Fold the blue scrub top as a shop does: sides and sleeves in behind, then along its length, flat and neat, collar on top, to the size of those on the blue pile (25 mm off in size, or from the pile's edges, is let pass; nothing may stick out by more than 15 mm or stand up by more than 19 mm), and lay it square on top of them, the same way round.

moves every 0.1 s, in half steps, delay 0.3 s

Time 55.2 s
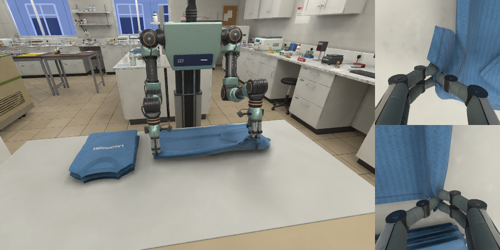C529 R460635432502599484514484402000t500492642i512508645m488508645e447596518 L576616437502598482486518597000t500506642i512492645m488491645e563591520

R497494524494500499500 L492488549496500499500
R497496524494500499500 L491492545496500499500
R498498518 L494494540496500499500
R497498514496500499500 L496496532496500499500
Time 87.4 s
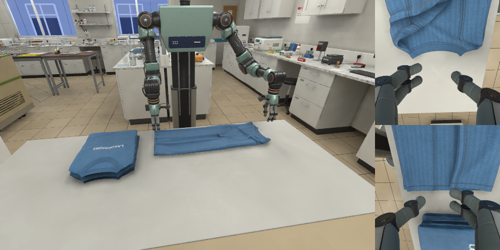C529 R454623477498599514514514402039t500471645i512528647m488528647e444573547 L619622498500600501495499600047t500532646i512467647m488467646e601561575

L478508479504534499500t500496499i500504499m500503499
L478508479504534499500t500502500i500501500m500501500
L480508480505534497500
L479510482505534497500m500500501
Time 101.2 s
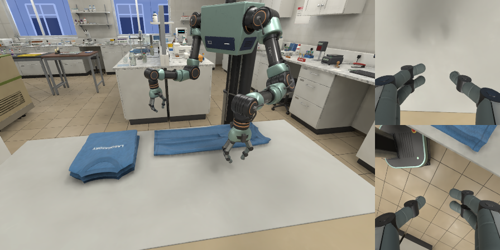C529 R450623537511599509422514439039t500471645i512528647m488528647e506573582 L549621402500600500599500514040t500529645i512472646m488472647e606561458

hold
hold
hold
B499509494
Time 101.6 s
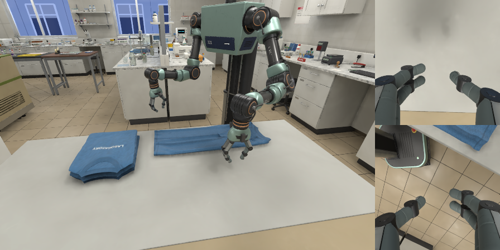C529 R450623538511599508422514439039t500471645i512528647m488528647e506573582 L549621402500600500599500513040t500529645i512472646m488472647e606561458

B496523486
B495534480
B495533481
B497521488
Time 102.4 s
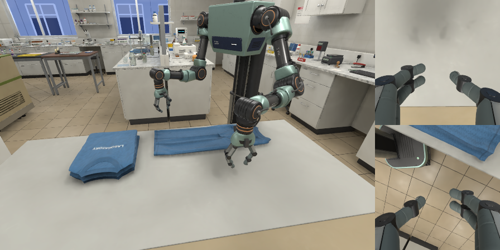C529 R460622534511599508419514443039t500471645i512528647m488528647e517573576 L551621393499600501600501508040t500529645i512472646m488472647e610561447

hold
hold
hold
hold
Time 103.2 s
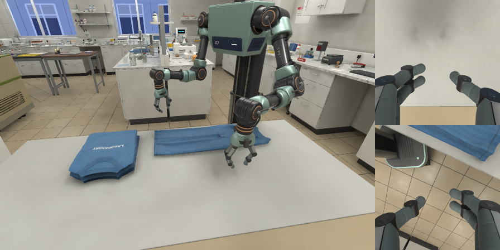C529 R459623534511599508419514443039t500471645i512528647m488528647e517573576 L550621394500600501600500508040t500529645i512472646m488472647e610561447

R499492494497502500500t500502500i500498500m500498500 L478492508t500498500i500502500m500503499
R497490495497504500500t500504499i500496499m500496499 L467488512503500500500t500495499i500504499m500505499
R494490495496506499500t500500501i500501500m500500501 L456484517t500500501i500501501m500500501
R492488491496506499500i500501500 L445480521t500496500i500503500m500503500
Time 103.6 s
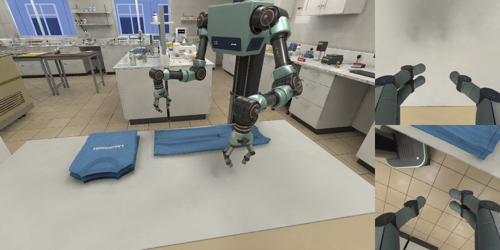C529 R458622535511599508418513444037t500472645i512526647m488527647e516573576 L548620395500600500600500508039t500529645i512473646m488472647e608561447

R490486490496506499500m500501500 L439478526502498501500t500501501i500499501m500499501
R491482485494508501500 L432476528m500499500
R491482485492510501500 L425476530504498501500
R491482485493508499500 L424476532
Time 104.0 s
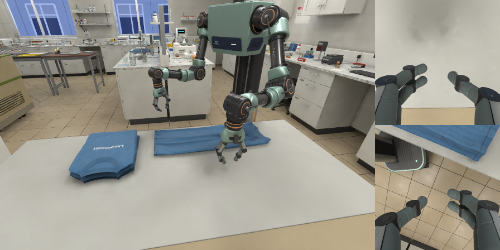C529 R457621533511599505417512446034t500474645i512525646m488525647e515573576 L540618398500600502600500508033t500526645i512475646m488475647e600563449

R491480485493508499500 L423476533503500500500
R491480483494510501500 L423476536503500500500
R492480481492510501500 L426476536504498501500
R495482481492510501500 L430478537504498501500
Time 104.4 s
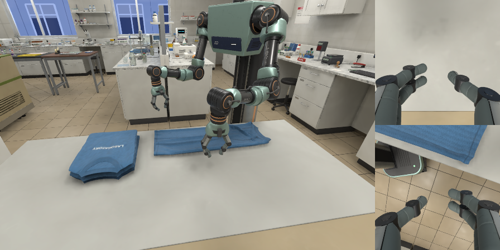C529 R455617529512599500414510450035t500474646i512526646m488525646e512572575 L525614403499600504600500509035t500526645i512475647m488475647e586563452

R495482483493510499500 L433480536504500501500
R496482482493510499500 L433480539504500501500
R495482483494510501500 L436480539
R496484482493510502500 L439482539502498501500
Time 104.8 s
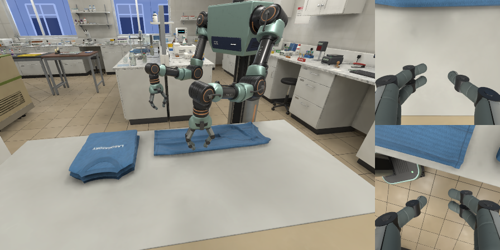C529 R453614525511599494410507456035t500474646i512526646m488526646e511572574 L509609410499600507599500510035t500526645i512475647m488474647e572561456

R498482480492510501500 L441482540504498501500
R499484482493508499500 L445486541
R501484483493508499500 L445486541504500501500
R502484481493510499500 L447486542
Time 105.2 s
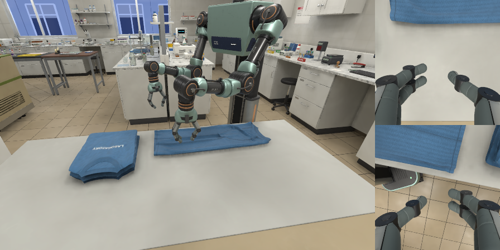C529 R452610521510599489407505462035t500474646i512526646m488526646e510571572 L496606418499600509599500511035t500526645i512475647m488474647e560558460

R502484481493510499500 L449486542503498502500
R502484481493510502500 L451488543504498501500
R502486481493510502500 L454490543504498501500
R503486480493510499500 L458490543
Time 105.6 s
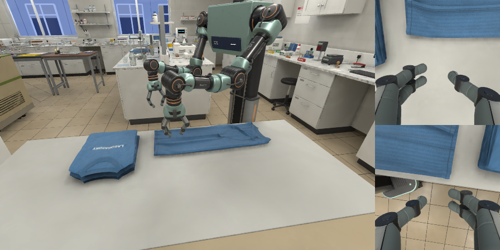C529 R451608517509598483405504468035t500474646i512526646m488526646e509571571 L484603426499599512599500511035t500526645i512475647m488474647e551553463

R505486478493508499500 L460492545503500502500
R506486479493510499500 L461490546504500501500
R506488482494510501500 L465492544504498501500
R507488485494508501500 L471494541
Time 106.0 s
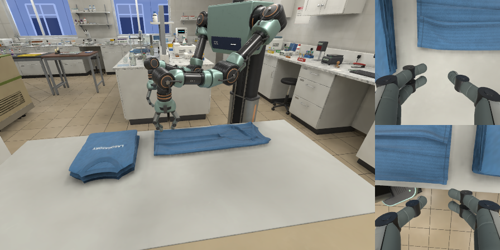C529 R452605512508597478403502475035t500474646i512526646m488526646e510570569 L474602435498599515599500512035t500526645i512475647m488474647e544548467

R507488485494506501500 L476496537502498501500
R507490485494506501500 L480496532503500500500
R506492489494506501500 L485496526
R506494492 L488498521502500501500
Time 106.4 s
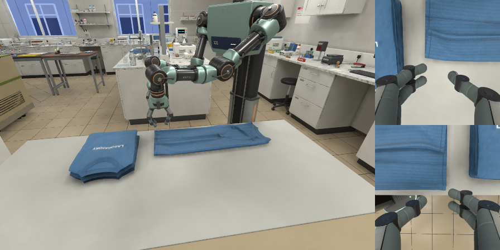C529 R452603508506596473402501481035t500474646i512526646m488526646e511570567 L466601443498599517599500513035t500526645i512475647m488474647e539544470

R505496494497502500500 L492498517
R504496495499502502500 L496498512502500501500
hold
hold
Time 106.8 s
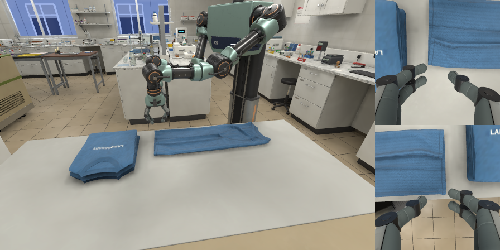C529 R453601506505595470401500485035t500474646i512526646m488526646e513570567 L462600449498598518599500513035t500526645i512475647m488474647e536541472

hold
L503498502
hold
R504498501 L506496502
hold
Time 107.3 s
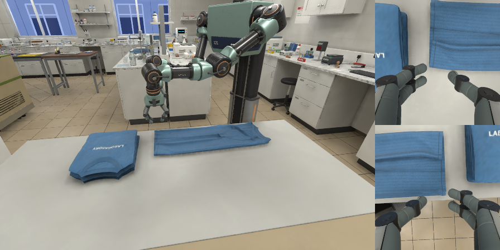C529 R453601505504595469401500486035t500474646i512526646m488526646e513570566 L461600450497598519599500513035t500526645i512475647m488474647e535541472

hold
L503498500
hold
hold
R502504501e496506499 L503504502e498502496
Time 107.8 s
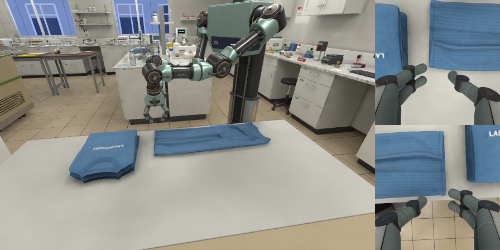C529 R454601505504595469401500486035t500474646i512526646m488526646e514570566 L461600450497598519599500513035t500526645i512475647m488474647e536541473

R502518501e496518499 L503518502e498516496
R502532501e496534499 L503532502e498530496
R503546500e497544500 L503546500e498538496
R503554500e499546502 L503554500e498540496
R502550501e497544500 L503548500e498538496
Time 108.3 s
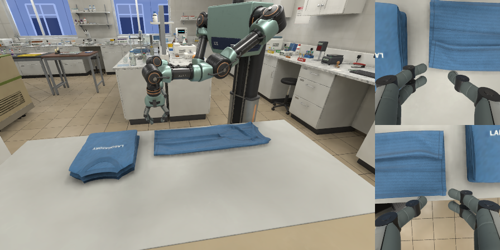C529 R453603505504595469401500486035t500474646i512526646m488526646e514572566 L461602450497598519599500513035t500526645i512475647m488474647e536542472

R503546502e497544500 L503544502e498540496
R503540502e496542499 L503540502e497540498
R504542501e496542499 L503542502e497540498
R503540500e494542498 L504540501e498538496
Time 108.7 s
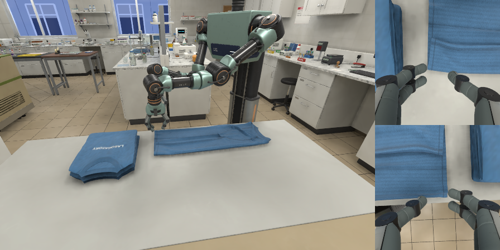C529 R453613505504595469401500486035t500474646i512526647m488526646e514581566 L461613450498598519599500513035t500526645i512475647m488474647e536551472

R500538500e494540498 L503538500e498538496
R500538500e494542498 L503538500e498538496
R502542501e496544499 L502542501e497538498
R504544501e497544500 L503544502e497540498
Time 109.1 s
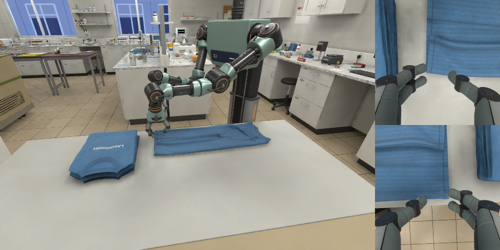C529 R454622505504595469401500486035t500474646i512526646m488526646e514590566 L461622450497598519599500513035t500526645i512475647m488474647e536560472

R503538502e496542499 L503536502e498540499
R502526501e494538495 L503524502e498538499
hold
hold
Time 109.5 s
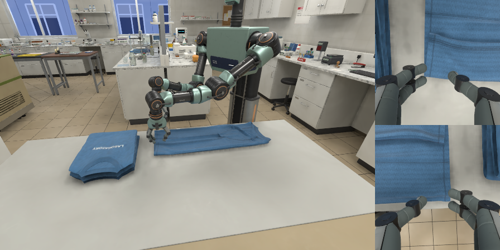C529 R454631505504595469401500486035t500474646i512526646m488526646e514599566 L461631450497598519599500513035t500526645i512475647m488474647e536569472

hold
L504500501
hold
hold
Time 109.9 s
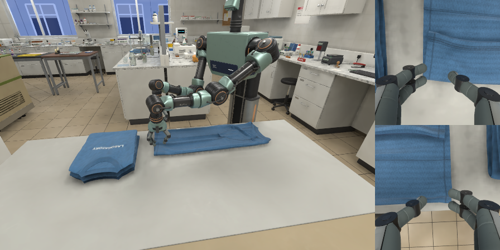C529 R453634505504595469401500486035t500474646i512526646m488526646e514604566 L461634450497598519599500513035t500526645i512475647m488474647e536575472

R503502500 L502502501
R503506500 L502506501
R503512500 L502512501
R501516498 L502516501
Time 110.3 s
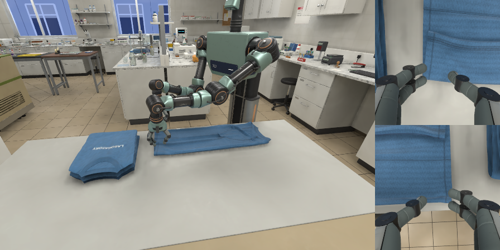C529 R454635505504595469401500486035t500474646i512526646m488526646e514604566 L461634450497598519599500513035t500526645i512475647m488474647e536575472

R501518498 L503520502500498500500
R503520500499502502500 L503522502
R503520500 L503522502
R503520500 L502520501
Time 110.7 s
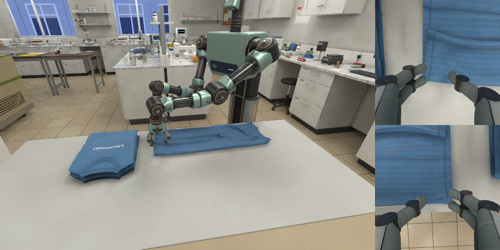C529 R454637505504595469401500486035t500474646i512526647m488526646e514604566 L461636450497598519599500513035t500526645i512475647m488474647e536574472

R501518498 L502520501
R501520498502500501500 L503520500
R501520498 L503520500
R501518498 L502518501
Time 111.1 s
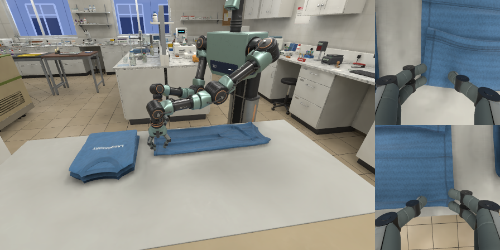C529 R454641504503595469401499487035t500474646i512526647m488526646e515605567 L461641451498598519599500514035t500526645i512475647m488474647e535574471

R503514500499500502500 L503514502
R502508501 L503510502
R502504501
hold
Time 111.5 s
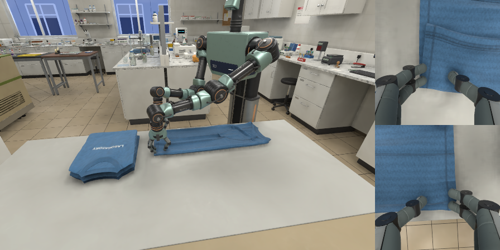C529 R454646504503595469401499486035t500474646i512526647m488526646e516605567 L461646451497598519599500514035t500526645i512475647m488475646e534572470

hold
Rt500499499m500500501 Lm500498501
hold
Rt500502500i500498500m500498501 Li500501500
Rt500506499i500496499m500498499 Lt500495499i500504499m500502500
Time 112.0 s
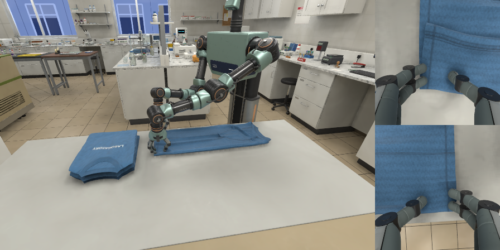C529 R454647504502595469401498486035t500473645i512526647m488525646e516605567 L461647451497598519599501514034t500526646i512475647m488476646e534571470

R503502500t500512497i500492498m500493498 Lt500491497i500507498m500505499
Rt500516495i500489497m500489497 Lt500488496i500509497m500508498
Rt500513496i500490498m500490498 Lt500488496i500509497m500509498
Rt500508498i500492499m500492499 L509502502t500490497i500509498m500509499
R504498501 Lt500491497i500508498m500508498
Rt500501501i500498500 L509500502t500493498i500507499m500507499
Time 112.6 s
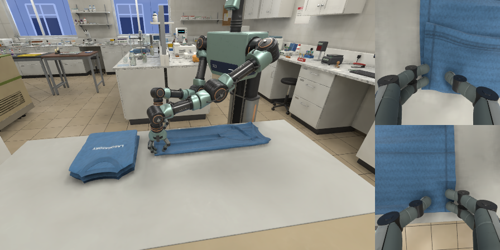C529 R454647504502595469401498486018t500484643i512519645m488519645e516605567 L460647451497598519599500514022t500519643i512480645m488480645e534571470

Rt500498502i500501501m500500501 Lt500496500i500503500m500503500
Rt500497503m500502502 L506500502t500501502i500500502m500500502
R502500501t500496503i500502502 Lt500503503i500498502m500498502
Ri500502501 Lt500503502m500498502
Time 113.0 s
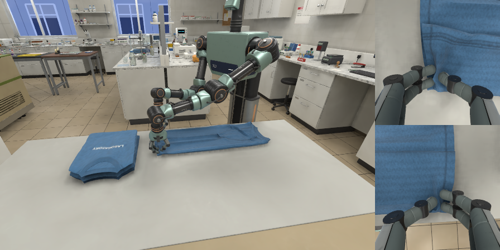C529 R454647504502595469401498486004t500491641i512511644m488512644e517605567 L461647451497598519599500514003t500509640i512490643m488489643e534572470

Rt500496501i500502501m500503501 L506500502t500505502i500497501m500496502
R503500500t500498501i500502501m500504502 Lt500505503i500496502m500494503
Rt500497501i500501501m500502502 L506502502t500501501i500499501m500497502
Rt500501500 Lt500496499i500503500m500500501
R502502501t500505499i500496499m500499500 Li500504499
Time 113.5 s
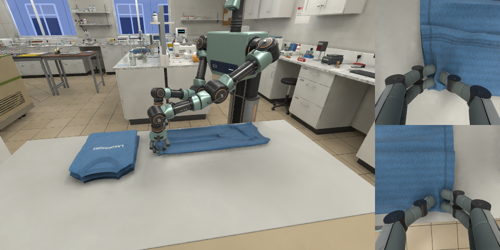C529 R454647504502595469401498486009t500487644i512514646m488513645e517605568 L461647451497598519599500514006t500511643i512488645m488489644e535572470

Rt500508497i500494498m500497499 Lt500495498i500504499m500502500
Rt500512495i500491496m500493497 Lt500492497i500506498m500505499
R504502501t500513494i500490496m500490497 L508502503t500491496i500508497m500506498
Rt500514493i500489495m500488496 Lt500486493i500512495m500511496
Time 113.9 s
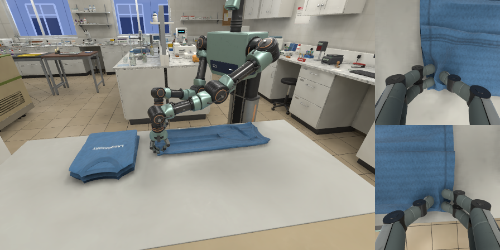C529 R454647504502595469401498487010t500487645i512514646m488513646e517605567 L462647451497598519599500514005t500511644i512489646m488488645e535573470

R504500501t500512494i500490496 L508502503t500487494
Rt500511495i500491497m500491497 Lt500488494i500510496m500509497
Rt500513493i500489496m500489496 Lt500485492i500513494m500512495
Rt500514492i500488495 L506502502t500484492m500513495
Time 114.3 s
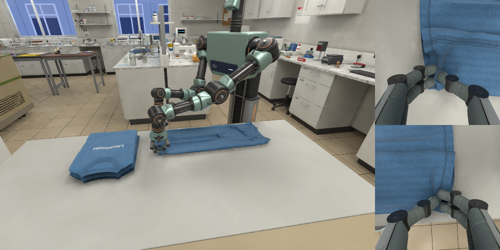C529 R454647504502595469401498486000t500494642i512508644m488509644e517605568 L462647451497598519599500514000t500507643i512491645m488490644e535573471

R503500500t500515492i500487495m500488495
Lt500484491
L506504502i500514494
Ri500487494m500488495
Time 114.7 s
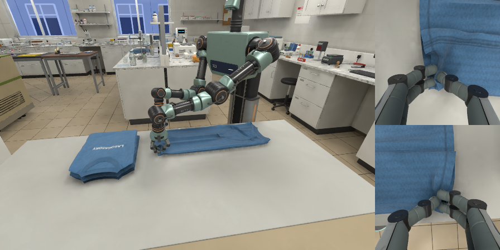C529 R455647504502595469401498486000t500495642i512507644m488508644e518605568 L462647451497598519599500514000t500507643i512492645m488490644e536574471

Rt500516492
hold
Rt500516491
Ri500486494m500487495
hold
hold
Rm500487494
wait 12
Rt500516491 L506502502
R502500501t500507495i500494496m500495497 L506500502
R502500501500502503500t500489501i500509500m500509501 L506496502
R500500503t500477502i500520501m500520502 L506492502t500483491
R500498503500500503500t500475503i500522502m500522503 L506488502m500514494
R500498503500500503500t500483502i500515501m500521502 L503486502
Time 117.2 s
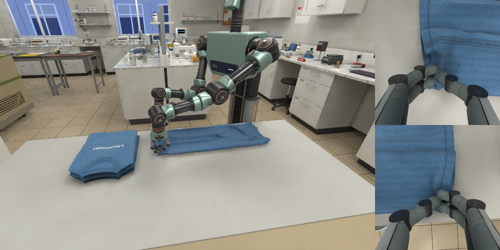C529 R455647504502595469401498486000t500495643i512507645m488507644e518605567 L462647451497598519599500514000t500507643i512492645m488490645e536574471

R500500503499500504500i500506501m500516501 L503484502
R499500502t500496501m500512501 L502484501
R499498502499500502500 L503484502
R499498502500500503500t500499501 L503486502
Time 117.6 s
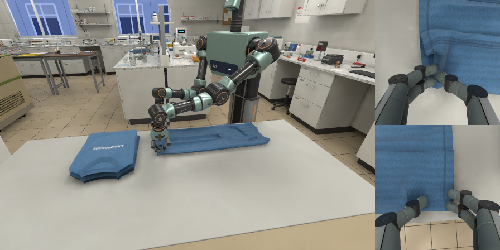C529 R455647504500595469401496487035t500473645i512527646m488525646e519605568 L463645451497598519599500514000t500507643i512492645m488490645e537575472

R500498503499500504500t500504499i500497499m500495499 L504486501
R500498503t500509498i500494499m500490499 L504488501
Rt500499500i500501500m500495500 L504490501
R500498500500502503500t500499501i500500501m500500501 L502492501
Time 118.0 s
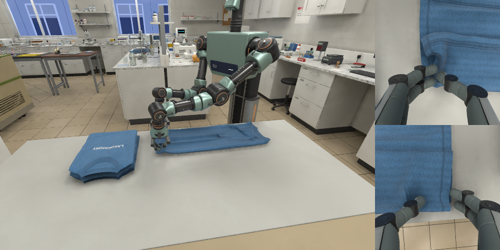C529 R454647504498595469401494487044t500471646i512528647m488536647e519605568 L463643451497598519599500514000t500507643i512492645m488490645e537576472

Rt500502500i500498500m500499500
Rt500507499i500494499m500496499
R502498501t500505499i500496499m500497499
Rt500502500
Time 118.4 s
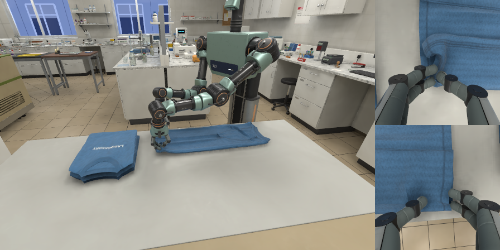C529 R454647505496595468401492488037t500474645i512526647m488530646e520606568 L463641451497598519599500514000t500507643i512492645m488490645e537577473

Ri500499500
Rm500500501
Rt500499501
L502500501
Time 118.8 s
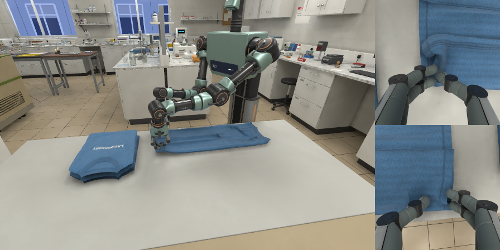C529 R454646505496595469401492488029t500479645i512522646m488528646e520606568 L463641451497598519599500514000t500507643i512492645m488490645e537576473

R504498501497500500500 L502504501499500502500
R504496501 L502508501
R504496501497500500500 L502510501498500503500
R503494500 L502510501496498502500
R504494501497500500500 L502512501496498502500
R504494501496500502500 L499510502498500503500
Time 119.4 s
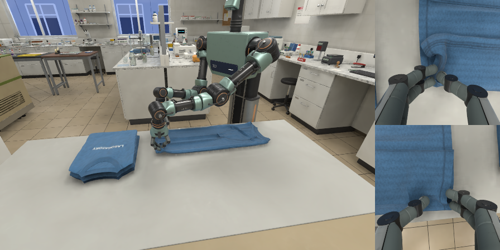C529 R454646505496594467401491488029t500478645i512521646m488528647e521606569 L463642451497598519599501514000t500507643i512492645m488490645e537577473

L499510502498500503500
R502496501 L500508503498500503500
L502506501t500484491i500513494m500514494
R503496500 L502502501499500502500t500494496i500504497m500506497
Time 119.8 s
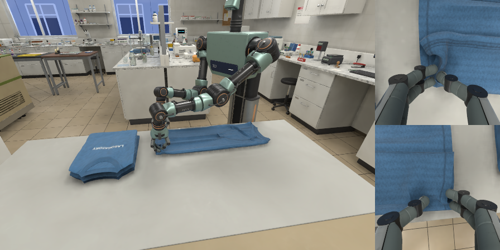C529 R454646505495594465401491488029t500478645i512521646m488528647e522606569 L462645451495599516599503515000t500507643i512492645m488490645e538578474

Rt500494500i500506501 Lt500511501i500490501m500491501
Rt500493500i500507501 Lt500521503i500481502m500483502
Lt500523503i500479502m500481502
R502498501i500503500 Lt500515502i500487501m500487501
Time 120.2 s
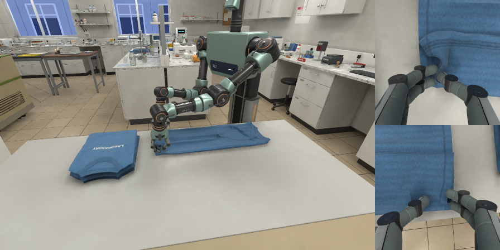C529 R455645505495594465401490488030t500478645i512521646m488528647e522606569 L462646451494599515599504515000t500507643i512492645m488490645e538578474

Lt500507500
Lt500504500m500496500
Lt500501500
hold
